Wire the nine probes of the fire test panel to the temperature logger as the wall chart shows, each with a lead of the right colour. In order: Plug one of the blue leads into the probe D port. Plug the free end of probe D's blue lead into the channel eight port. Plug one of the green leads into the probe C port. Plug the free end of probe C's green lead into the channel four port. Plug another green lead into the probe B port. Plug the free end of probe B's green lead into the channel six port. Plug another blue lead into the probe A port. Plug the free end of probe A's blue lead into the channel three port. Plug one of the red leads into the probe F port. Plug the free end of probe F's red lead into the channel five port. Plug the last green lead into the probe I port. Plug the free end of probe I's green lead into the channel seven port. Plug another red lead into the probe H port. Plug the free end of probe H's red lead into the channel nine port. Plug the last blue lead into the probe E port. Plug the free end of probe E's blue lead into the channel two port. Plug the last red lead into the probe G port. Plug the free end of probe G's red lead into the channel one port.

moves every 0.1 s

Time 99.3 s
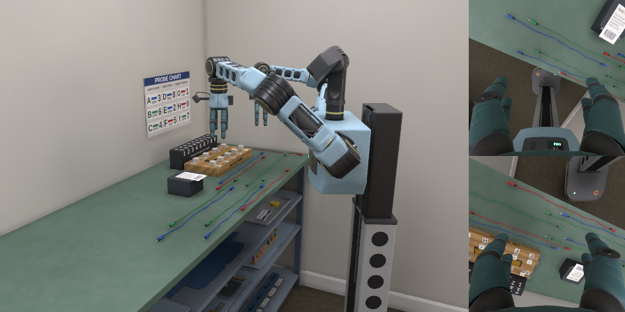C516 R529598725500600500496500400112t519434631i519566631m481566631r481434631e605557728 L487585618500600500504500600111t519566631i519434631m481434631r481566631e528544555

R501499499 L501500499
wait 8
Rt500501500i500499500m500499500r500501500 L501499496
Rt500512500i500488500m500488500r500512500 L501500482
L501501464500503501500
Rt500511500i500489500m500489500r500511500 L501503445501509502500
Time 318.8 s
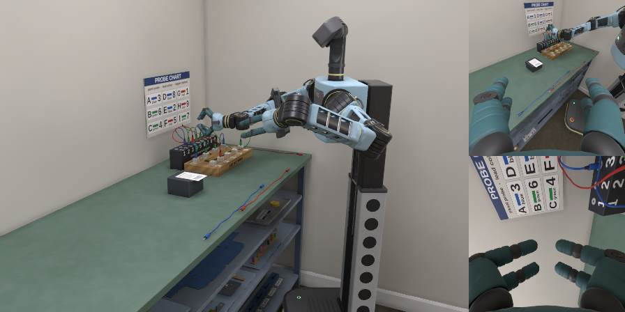C516 R457606751404508528502597477022t519481609i519519609m481519609r481481609e557591795 L523572571469540586594500534111t519566631i519434631m481434631r481566631e602578559

R517494481452509508500
R518498491452511507500
R519502498453513506500
R520506506453516505500e505512496
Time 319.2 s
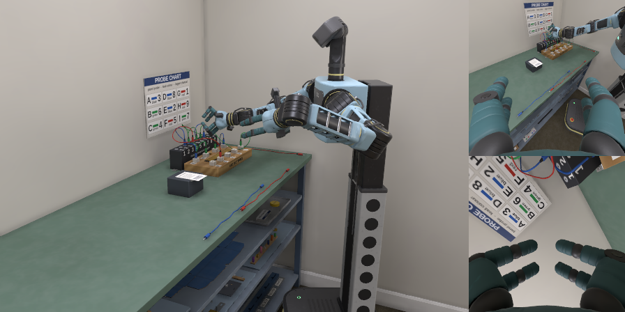C516 R462605746407518532489570429022t519481609i519519609m481519609r481481609e557597792 L523572571469540586594500534111t519566631i519434631m481434631r481566631e602578559

R521511511454518503500
R522516517455520502500
R523520522456522502500
R525525527456524501500
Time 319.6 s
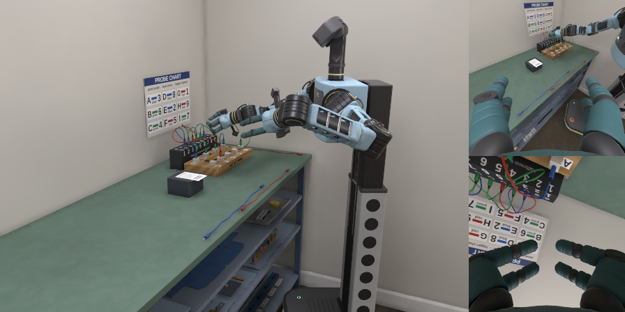C516 R470610751414534538469524408022t519481609i519519609m481519609r481481609e561601792 L523572571469540586594500534111t519566631i519434631m481434631r481566631e602578559

R527530531457526500500
R530535534459528499500
R533539537460530498500
R537542538462531497500
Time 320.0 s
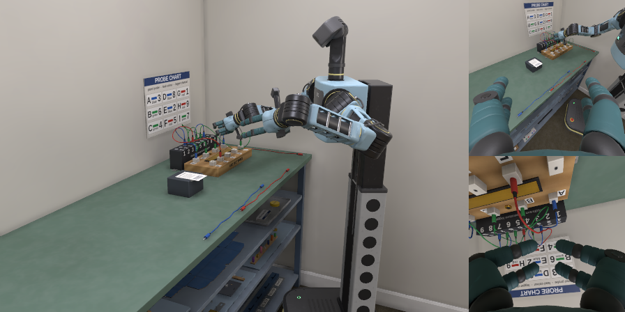C516 R479621761427555540442480421022t519481609i519519609m481519609r481481609e570604796 L523572571469540586594500534111t519566631i519434631m481434631r481566631e602578559

R540543540463533496500
R544544540465535496500e538493518
R547544541467536496500e540487520
R550542541469537495500e541482520
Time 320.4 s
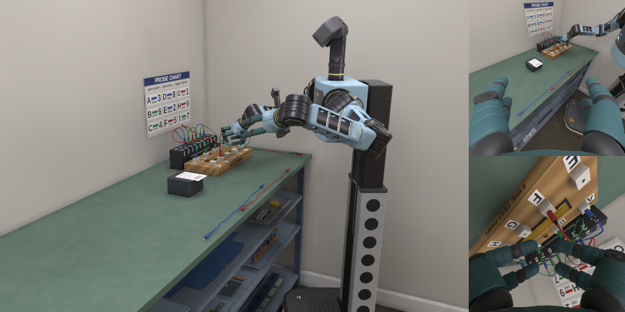C516 R493637775445575538417458463022t519481609i519519609m481519609r481481609e583603802 L523572571469540586594500534111t519566631i519434631m481434631r481566631e602578559

R553540541471537495500e543477519
R555536541473538495500e544474516
R557534540474539495500e548480510
R560530539476539496500e554495498
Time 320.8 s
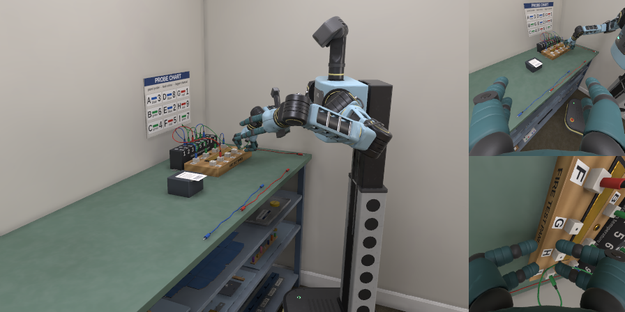C516 R512650788465589530410459516022t519481609i519519609m481519609r481481609e598595808 L523572571469540586594500533111t519566631i519434631m481434631r481566631e602578559

R563526540478540496500e560512485
R566520541480542496500
R569515542482543495500
R571509540483544496500
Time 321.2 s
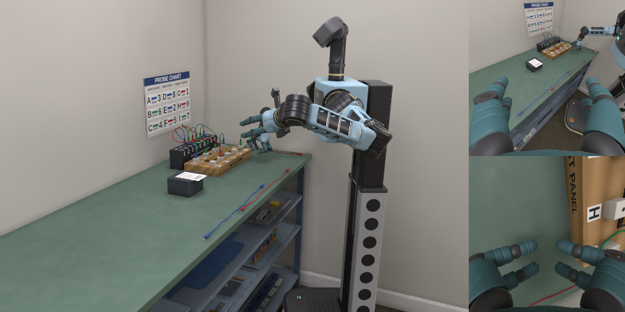C516 R533658801480596518428473564022t519481609i519519609m481519609r481481609e619600801 L523572571469540586594500534111t519566631i519434631m481434631r481566631e601578559

R572504538485545496500
R572499536487546497500e542519456
R573495533488546496500e534518456
R574491530489546496500
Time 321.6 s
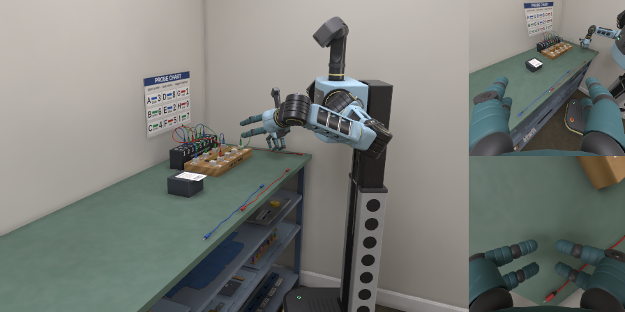C516 R557658814490599508471489595022t519481609i519519609m481519609r481481609e635606787 L523572571469540586594500534111t519566631i519434631m481434631r481566631e601578559

R574489526491546496500
R573488521493545496500
R571489517495543495500
R557495511496534496500
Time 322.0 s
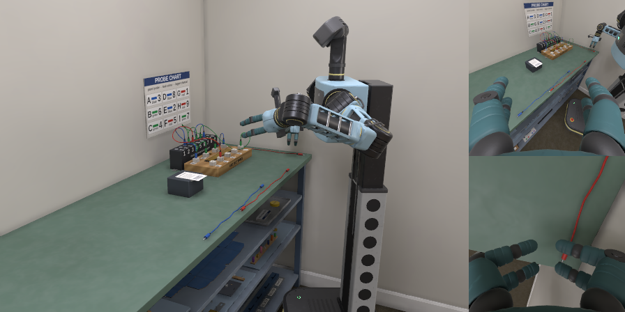C516 R578654821495600502517498599022t519481609i519519609m481519609r481481609e643608775 L523572571469540586594500534111t519566631i519434631m481434631r481566631e602578559

R540504506498523496500
R522508502499513497500
R510507501
hold
